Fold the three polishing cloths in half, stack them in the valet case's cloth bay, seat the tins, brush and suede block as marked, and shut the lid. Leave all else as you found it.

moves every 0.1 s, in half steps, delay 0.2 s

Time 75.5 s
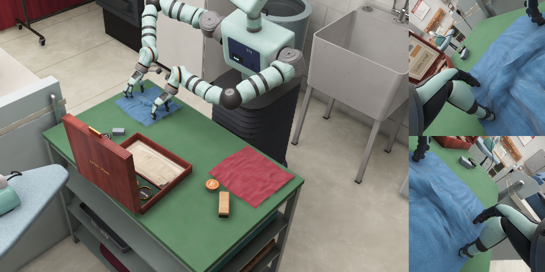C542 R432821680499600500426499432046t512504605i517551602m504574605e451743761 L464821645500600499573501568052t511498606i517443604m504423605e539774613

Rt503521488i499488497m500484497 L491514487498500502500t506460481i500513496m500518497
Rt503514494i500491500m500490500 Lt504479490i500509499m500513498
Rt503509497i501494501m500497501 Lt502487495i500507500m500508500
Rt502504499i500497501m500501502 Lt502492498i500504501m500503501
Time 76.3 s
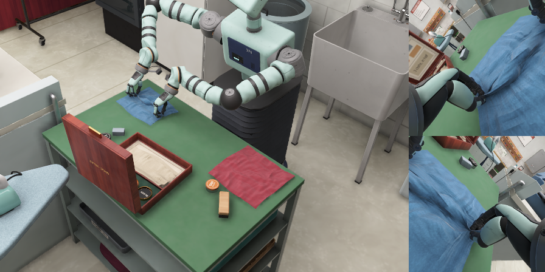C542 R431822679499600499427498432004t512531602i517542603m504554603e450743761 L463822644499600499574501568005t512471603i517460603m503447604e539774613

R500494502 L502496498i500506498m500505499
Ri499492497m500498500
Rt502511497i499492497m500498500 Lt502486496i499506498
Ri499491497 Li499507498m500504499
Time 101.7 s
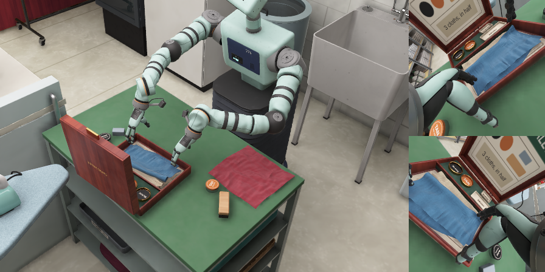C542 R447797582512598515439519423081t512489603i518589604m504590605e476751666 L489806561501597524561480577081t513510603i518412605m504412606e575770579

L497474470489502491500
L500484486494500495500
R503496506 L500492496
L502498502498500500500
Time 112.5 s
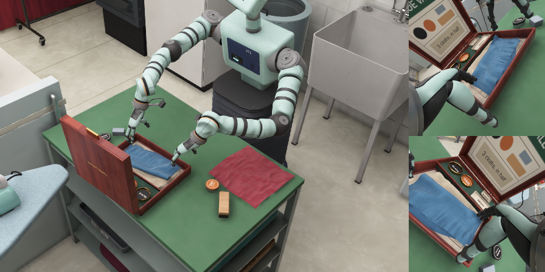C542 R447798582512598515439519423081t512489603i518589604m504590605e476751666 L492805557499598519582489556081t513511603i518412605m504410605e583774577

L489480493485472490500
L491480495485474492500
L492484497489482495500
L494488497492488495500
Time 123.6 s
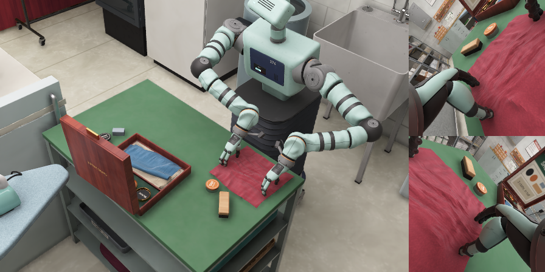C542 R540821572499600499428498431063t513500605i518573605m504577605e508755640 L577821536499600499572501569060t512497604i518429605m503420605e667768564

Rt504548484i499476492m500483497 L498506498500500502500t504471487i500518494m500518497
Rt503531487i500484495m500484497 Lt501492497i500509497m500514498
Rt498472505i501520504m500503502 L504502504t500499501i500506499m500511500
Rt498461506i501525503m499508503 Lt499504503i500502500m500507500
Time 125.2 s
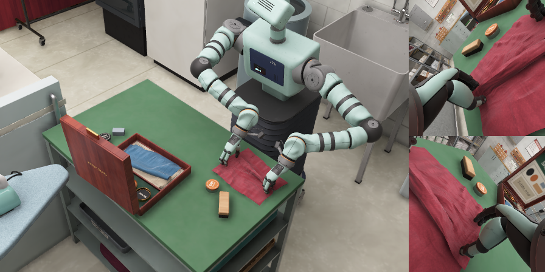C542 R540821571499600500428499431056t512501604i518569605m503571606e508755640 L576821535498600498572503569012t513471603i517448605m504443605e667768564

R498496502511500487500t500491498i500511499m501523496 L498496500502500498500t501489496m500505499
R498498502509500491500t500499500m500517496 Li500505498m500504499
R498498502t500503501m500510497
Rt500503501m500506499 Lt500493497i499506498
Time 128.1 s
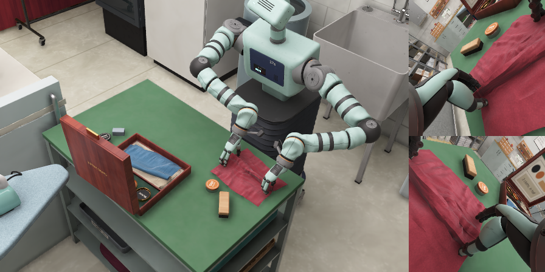C542 R541819572504600503428505431069t513500605i517581606m503582606e507754640 L575820534502600503572496569028t513480605i518439605m504439605e665767562

R502498504493500507500t502536497i499476500m500488499 L496498498505500494500
R502500504t500494499i500505499m500500499
R500502502t499487499i501507499m500498500
R500504502t499484499i501507498 L500498504
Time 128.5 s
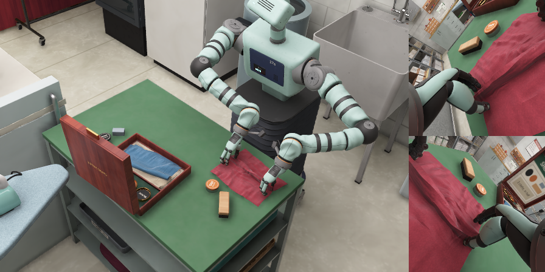C542 R541820572499600499428498431038t514520606i517567607m503574605e508754640 L575820533506600507572491569036t513485605i518437605m504436606e662768561

R500504504t500490499i500504499m500504501 L500502502
R500504504t500494499m500505500 L500504502
R500506502i500504500 L502504504
R502506504t500494499
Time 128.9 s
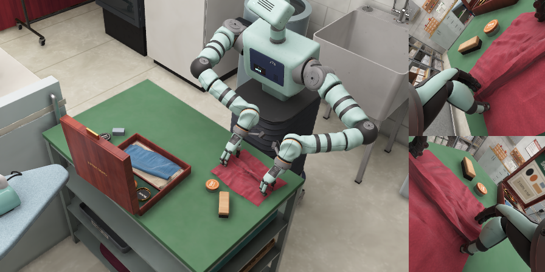C542 R541821572499600499428498431063t513503605i518578606m503578606e508755640 L574821533506600506572491569035t513485605i518437605m504437605e662768561

Rt500494499
Rt499493499 L500504502
R502506504500500502500t499492499
Rt499491499m500501500
R504504504t499496499m500499500 Lt500498500i500501500m500501500
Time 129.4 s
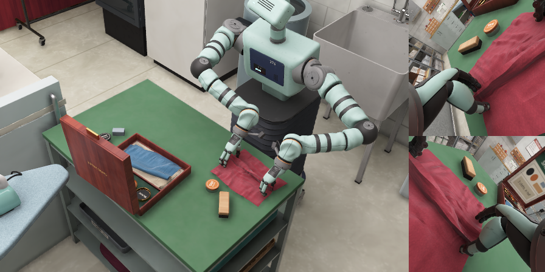C542 R540821572500600499428499431065t513502605i518580606m503579605e508755640 L574821534506600506572492569035t513485605i518437605m504437605e662768561

R504504504502500498500t499504500i500495500m500493500 Lt500492500i500506500m500507500
R502502502505500494500t500510500i500489500m500488500 Lt500489500i500511500m500512500
R502500502505498494500t500511500m500491501 Lt501492498i500505499m500503499
R502502504t500510500i500490500m500500501 L503504506t500499500i500502500m500501500
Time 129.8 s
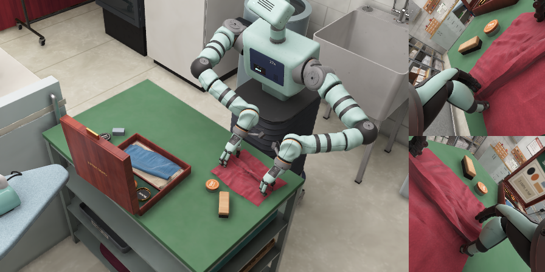C542 R541821572500600500427501431062t513503605i518577606m503580605e508755640 L574821533506600506572492569029t513480605i518438605m504440605e662768561

Rt500509500i500489500m500501500 L505506507t500497500m500504500
Rt500501500i500499500m500498500 L505506507t501488497i500512498m500506499
R504506504498500500500t501518495i500488497m500489499 L505506507t503472487i499524492m500510496
R504508504496500504500t503533487i499477493m500481498 Lt500501500i500502499m500501500
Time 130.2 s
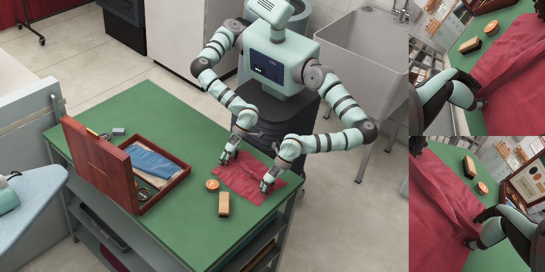C542 R540821572501600501428502431044t513516605i518565606m503579605e508755640 L575821534505600506572492569020t513474604i518437606m504446605e662768561

R504508504496500504500t504539481i499471490m501478497 Lt500495499i500506499m500503500
Rt504527485i499479492m501478497 L504500504498500502500t502483492i500512496m500508498
Rt503518491i500480493m500484497 Lt504472482i500519492m500512495
Rt503513495i501481494m500491499 L502498502498500502500t503477486i500516493
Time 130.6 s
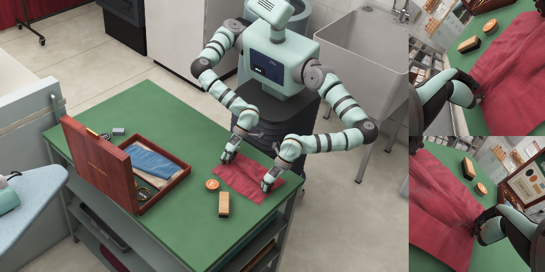C542 R540822571499600498428497431002t513542596i515552603m504561603e508756640 L575821534505600505572492569000t514462601i517450603m503451604e663768561

Rt503508498i503484495m500497500 L500498502498500502500t501483492i497512496m501506498
Rt503503500i504487496m500498500 Lt499491496i494506498m501502500
Rt502497503i503491498m500500501 Lt499496499i496504499m501501501
Rt501494504i502493499m500501501 Lt499500500i498503499m500500501
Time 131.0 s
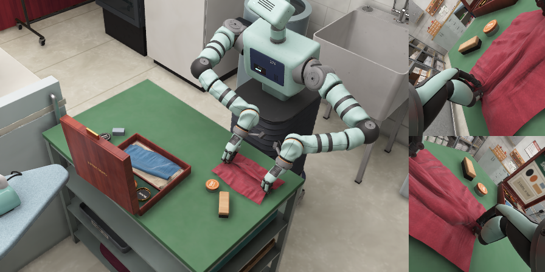C542 R540822572499600498428498431000t513543598i516553604m504556603e508756640 L575821534504600504572494569000t514459600i519449604m503456603e663768562

Rt500492505i501495500m500502501 Lt499503502i499501500m500499501
R506506503502500500500t500494503m500501500
R506502503t501502500i500492498m500498500 L502500500496500504500t499497500i500505499m500501500
R506498503502500498500t501508497i500489496m500496499 L502500500491500509500t499493497i499508498m500502499
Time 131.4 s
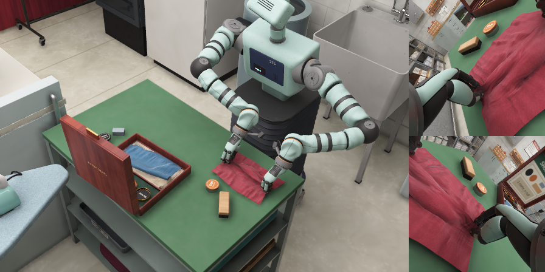C542 R540821572499600498428498431005t513537602i517551605m504557604e508756640 L575821534504600504572494569000t515460601i518448604m503455604e663768562

R504496502 L502498502493500507500m500503499
Rt501508497m500497499 Lt499492497i499509497
hold
hold
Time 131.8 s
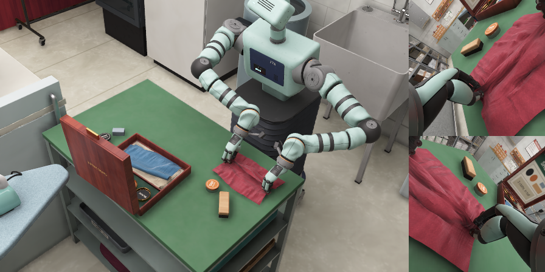C542 R541821572499600499428499431003t513537602i518550605m504555604e508755640 L575821534500600500572500569000t515460602i518448605m503455604e665768563

Lm501504498
hold
hold
Li499510497
Ri499490497
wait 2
Rt501509497m500498500 Lt500491496
hold
Ri499490496
Rt501510496i499489496m500497499
R500492502 L500490502
R500482502 L500482502
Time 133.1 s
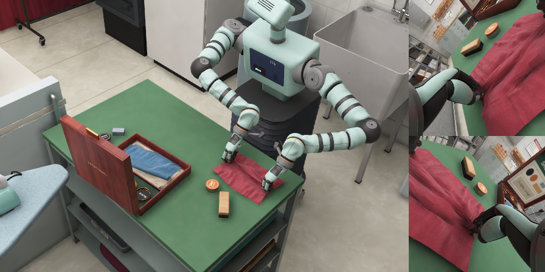C542 R541821572499600499428499431002t513537602i518549605m504554604e508755640 L575821534500600500572500569000t515460602i517448605m504455605e665768563

R500468502 L500468502
R500456504500500498500 L500454502
R500456504 L500456502
R502464504 L502466504
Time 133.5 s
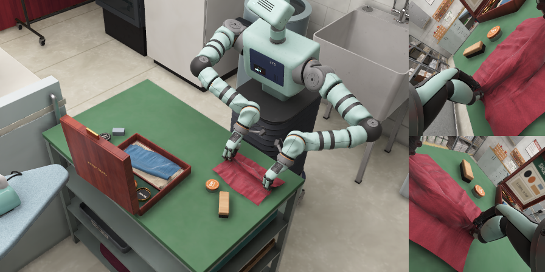C542 R541815572500600499428499431002t513537603i518549605m504553604e507751640 L575815534500600500572500569000t515460602i517448605m504455604e666764562

R500480502 L502478502
L500490502
R500496502
hold
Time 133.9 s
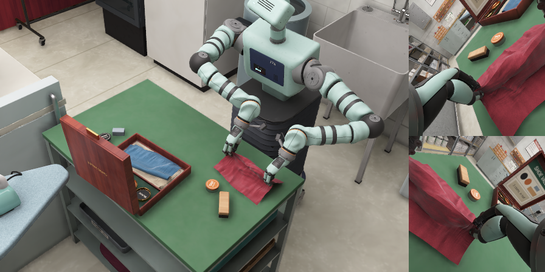C542 R541811572500600499428500431002t513537603i518549605m504553604e507749641 L575811534500600500572500569000t515460602i517448605m504455604e666761562

hold
hold
R500476502 L500476502
R500454502 L500454502
R497432506 L500430504
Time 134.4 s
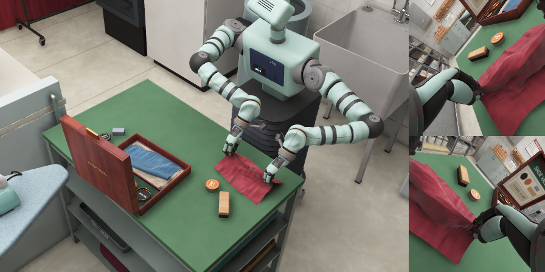C542 R541810572500600500428500431002t513537603i518549605m504553604e507749641 L575810534500600500572500569000t515460602i517448605m504455604e666761562

R493416509 L495414508
R474416519500498500500 L475416521500498500500
R450430533 L452430537
R427460544502496500500 L432458549500496498500
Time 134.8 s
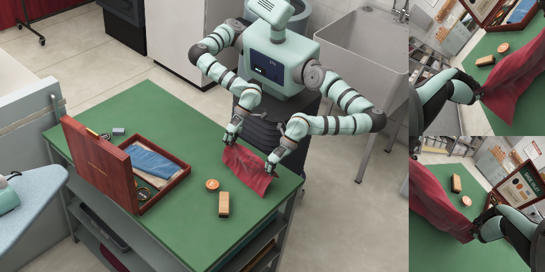C542 R539795573500600499428499431002t513537603i518549605m504553604e505740642 L574795535500600500572500569000t515460602i517448605m504455604e666753562

R416484551 L421482556
R411496554500496498500 L419496561500496500500
R411500556500496500500 L420500564500496502500
R413500557502496500500 L421498562500496502500
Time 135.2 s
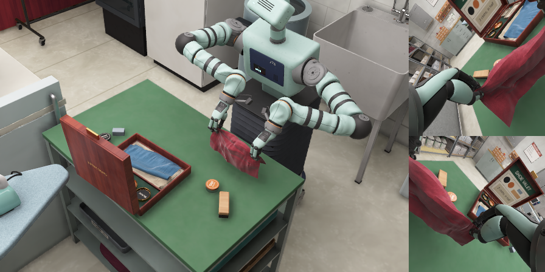C542 R523787582500600499430500429002t514537603i518549605m504553604e492734653 L559787546501600500570499571000t515460602i517448605m504455604e651756555

R415500555502496500500 L421498562500496500500
R413500555500496500500 L421500562500496500500
R411500554500496500500 L421500562500496502500
R411500554500496500500 L421500562500496502500e396510516
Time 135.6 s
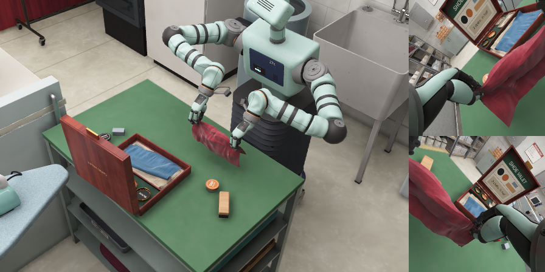C542 R503788594500600500432500426002t514537603i518549605m504553604e477737671 L541788559501600500568499574000t515460602i517448605m504455604e628759551

R413502555502496500500 L421500560500496500500e397508525
R414500553502496502500 L421500560500496500500
R412502548500496502500 L419502555500496502500
R414512533500496500500 L419512537500496502500
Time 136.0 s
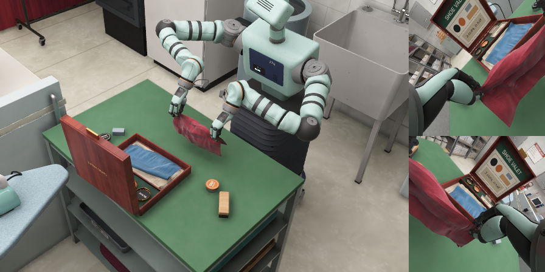C542 R481789607500600500435500424002t514537603i518549605m504553604e468740695 L520789574501600500565499576000t515460602i517448605m504455604e600759556

R417524509 L422524513500496502500
R428536476 L432536478
R443542451500500502500 L445544452
R454538443498500504500 L457540439500500504500
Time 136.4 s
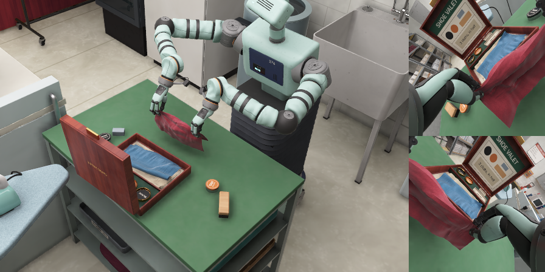C542 R462795609501600500437501423002t514537603i518549605m504553604e467745701 L502794577501600500563499578000t515460602i517448605m504455604e585762565

R458530441 L461530439497500506500
R460522443495500506500 L460524441495500506500
R460520445493500507500 L458520441493500507500
R462520445491500507500 L460520443491502509500
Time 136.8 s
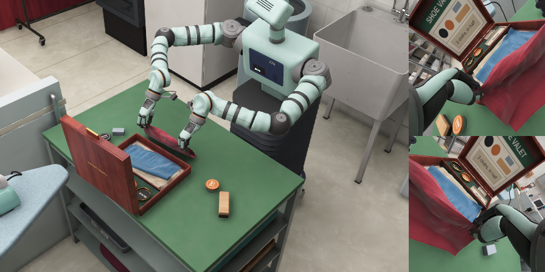C542 R451802596499600499437498422002t514537603i518549605m504553604e468752690 L492802564500600499563501578000t515460602i517448605m504455604e580766569

R464520448489500509500 L464522446491502509500
R466520448487500511500 L466524446489500511500
R469522450487500511500e524524448 L468524448487500511500
R473520457489500509500 L473520455489500511500
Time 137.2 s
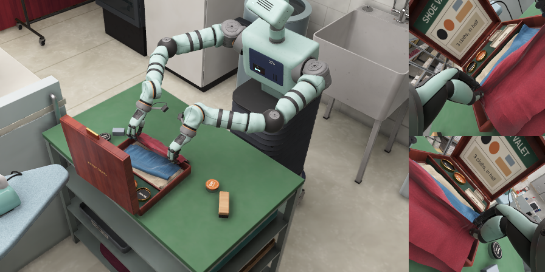C542 R442807586494600493437491423002t514537603i518550605m504553604e471757682 L483807554495600493563508577000t515460602i517448605m504455604e576767572

R476514463491500509500 L476518461491500509500
R480512466491500507500 L480516464491500507500
R483512468491500507500 L482512466493500507500
R485510472493500507500 L483510470493500507500
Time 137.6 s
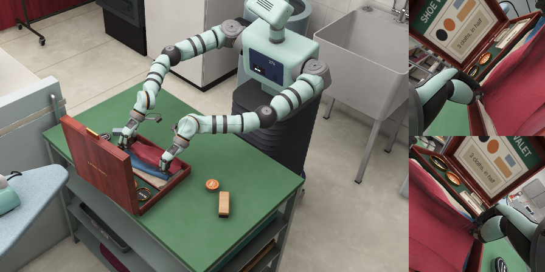C542 R435812577489598486438482424002t514537603i518550605m504553604e475762673 L475812545489598486562518576000t515460602i517448605m504455604e570767579

R487506476495500506500 L493508477
R495500487 Le463488560
L510496497498500502500
hold
